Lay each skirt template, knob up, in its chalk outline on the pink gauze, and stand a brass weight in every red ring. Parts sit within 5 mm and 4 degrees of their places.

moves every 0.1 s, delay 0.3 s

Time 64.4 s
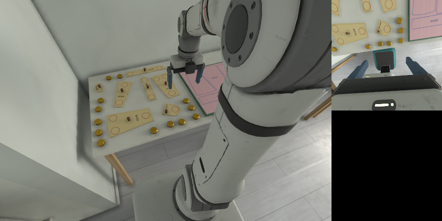C552 R518602366500600501596499528110e524510281

hold
B500500497
B500500491
B500500480
B500500466
R501500500 B500500453
B500500441
R501500500 B500499428
B500499416
B499499405
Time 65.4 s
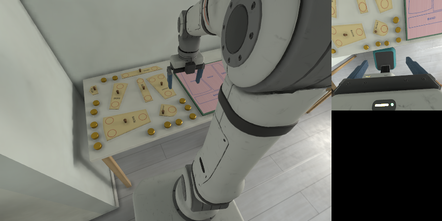C552 R518602366500600501596499528110e525510281

B500498396
R501500500 B501497390
R502500501500501500500 B501497383
B499498378
R499499498 B499496376
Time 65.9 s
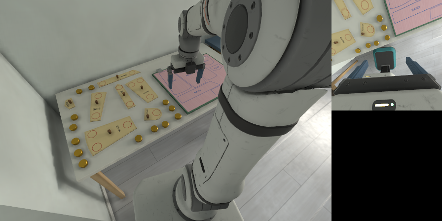C551 R518602367500600501596499528110e525510282

B500493377
B498495376
B499494377
B503489390
B501492398
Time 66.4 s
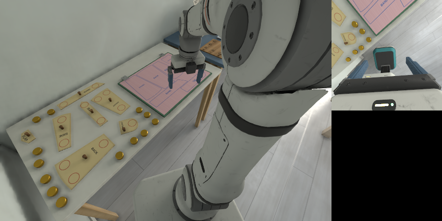C552 R518603366500600500596500527110e524510279

B500493403
B503488418
B502489431
R498500499 B500491438
B500488450
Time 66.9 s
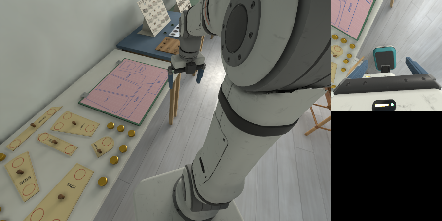C551 R519601367501600501596499527110e526510283

B500486462
B498487470
R497499497500499500500 B499486479
R499500500500499500500 B504485488
B515486493
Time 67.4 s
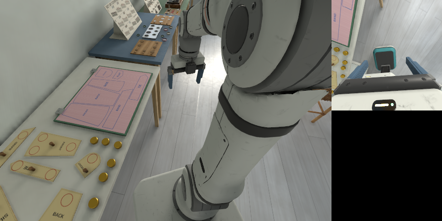C552 R518602366500600500596500527110e524510280

R499500501 B526486502
B531488514
B526489518
B516489518
B506489521
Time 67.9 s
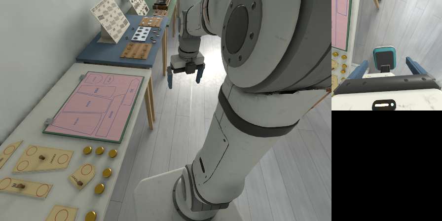C552 R518602366500600501596500528110e524510282

B502489526
B503490531
B506490540
B508490553
R499500500 B511490567
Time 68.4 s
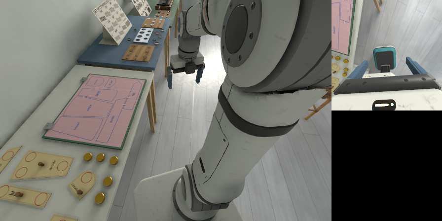C551 R518602366500600501596499528110e524510281

B513492582
B516492595
R499500500 B518493609
B521495620
R498500500500499500500 B523497631
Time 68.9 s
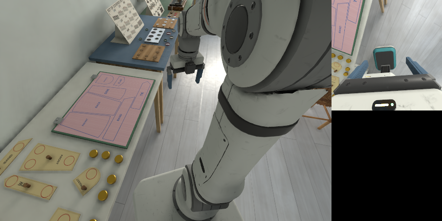C552 R517602366500600501596499528110e524510281

B525498640
B527500647
R498501501 B528502649
B527501651
B528505648
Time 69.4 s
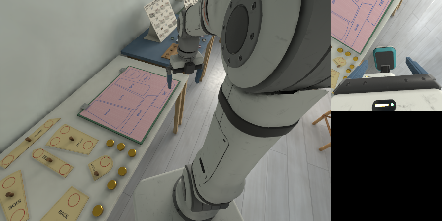C551 R517602366500600501596500529110e523510282

B529509639
B527507631
B525507622
R505497496 B530514599
B527511578
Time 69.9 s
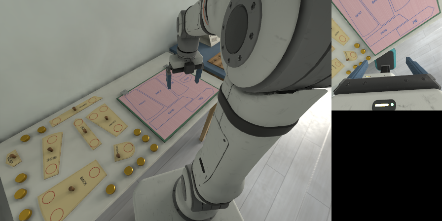C552 R518603366501600500596499529110e526510280

R502501501 B520505562
B517509555
R496501501 B513511544
B509510542
B507512535
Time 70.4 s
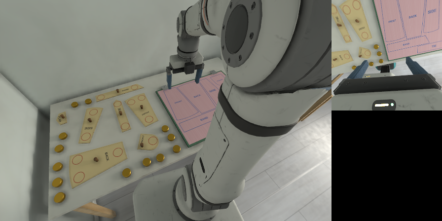C551 R516602367500600501596500529110e521510282

R499500500500501500500 B505514523
B502513516
R504499499
hold
hold
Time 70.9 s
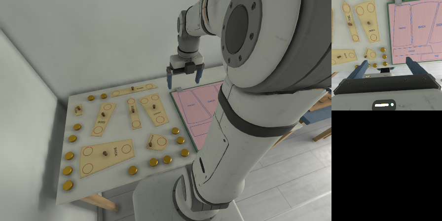C552 R518602366501600500596499528110e525510280

hold
R493504496500499500460 B500500500
R484508492500498501460
R474514487500496501460
R468518483500495500460
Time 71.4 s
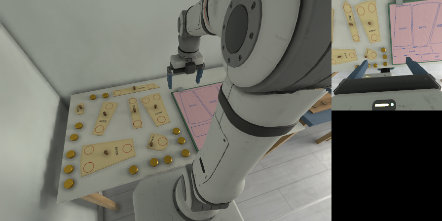C552 R518602366500600501596499528110e524510281

R460522479500494500460
R456525478500494500460
R455527477500494500463
R455527477500494500500
R455528477499494501500
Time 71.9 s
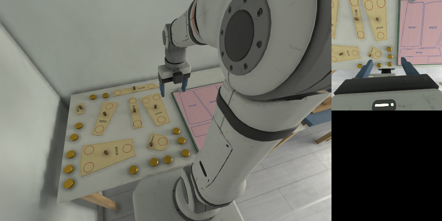C552 R502611359500600501593500536072e523510280

R455528477499493501500
R455529478500493501500
R455529477500493501500
R456530478500494501500
R456531478500494501500
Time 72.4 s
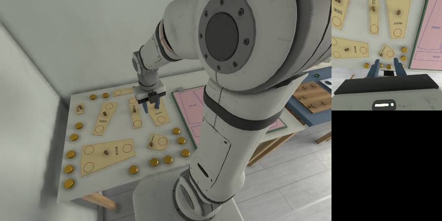C552 R480625347501600500589499546040e517511285

R456531478499494501500
R457531478499493500500
R457532478500493500500
R457532478500494501500
R457532478500494501500
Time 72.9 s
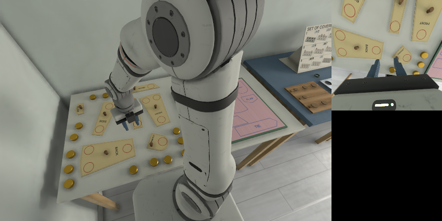C552 R458640336500600500583500555040e501515294

R458532480500494501500
R462530482500494501500
R468525485499495501500
R477518489499496501500
R484513492
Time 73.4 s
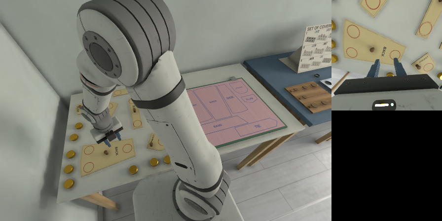C552 R436656326501600501577499564040e481524298

R491507495500499500500
R496503498500499500500
R498501500
hold
R500500500
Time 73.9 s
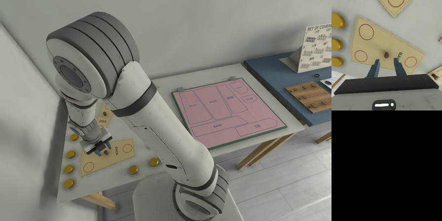C552 R427663321500600500573500568040e473528298

hold
hold
R499508502
R499516503
R499522504
R499520503500500500488
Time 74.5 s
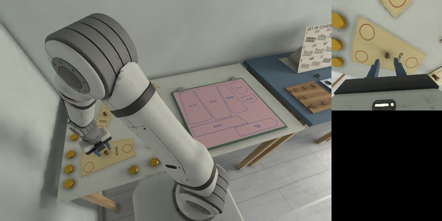C552 R427664321500600500573500568040e472529299

R500514502
R500508501
R501504500
hold
hold
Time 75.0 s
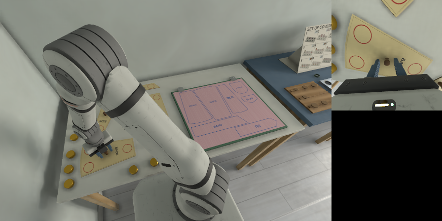C552 R426672323500600500573500568034e467534302

R500499500500500500486
hold
R500500500
hold
hold
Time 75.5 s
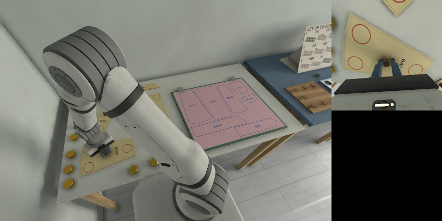C552 R426673323500600500573500568017e466534302

hold
R500494500
R500488500
R500479500
R501474500
R507474504500503500500
R516480510500505500500
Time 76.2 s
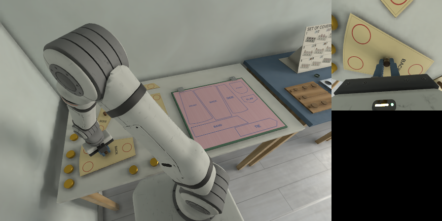C552 R427669323500600500573500568017e469532301

R527486517500509500500
R536491522500511500500
R544495525500513500500
R549498528500515500500
R551500529501516499500
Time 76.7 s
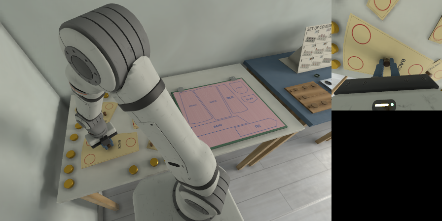C552 R436660328500600500580501560017e480525301

R551500530501516499500
R550500529500515499500
R550499530500515500500
R551499530501515499500
R551499530501516499500
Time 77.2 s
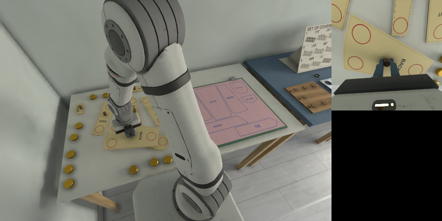C552 R459660341500600500592500539017e490522307

R551500529500516499500
R551500530500516500500
R551500530500515499500
R551500530501516499500
R551500530501516499500
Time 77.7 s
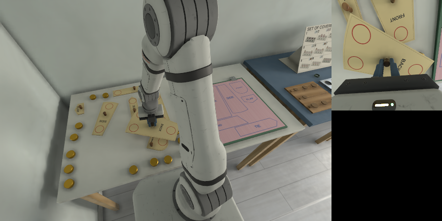C552 R487659357499600500599501510017e506521315

R551500530500516500500
R551500530500515499500
R550500531500515499500
R550500531501515499500
R551500531501516500500
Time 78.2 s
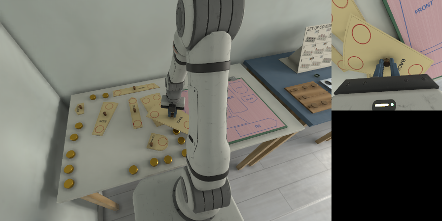C552 R512659372499600500599501483017e519523323

R551500530500516499500
R551500530500516499500
R551500530500515499500
R551501530500515500500
R550500530500515500500
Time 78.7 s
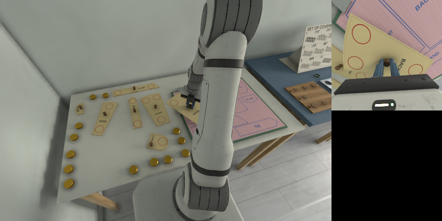C552 R538659387500600500590500457017e531528331

R549501529501516499500
R546501527501514499500
R540503523500512499500
R530507518500509500500
R521511512500507500500
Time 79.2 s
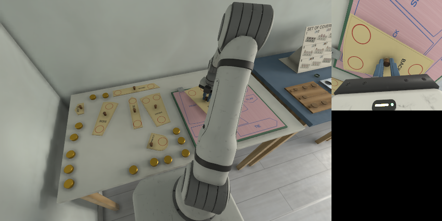C552 R563660401500600500576500435017e544537339

R512513507501504500500
R507513504501502499500
R503511501
R501506500
hold
